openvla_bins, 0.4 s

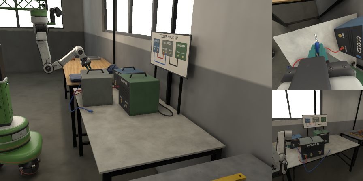R -462 -202 2156, 32 77 56, 89 -44 9, 14. Base. Camera 655, 3 -96 -29

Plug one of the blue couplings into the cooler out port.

162 125 138 128 170 150 1 128 128 128
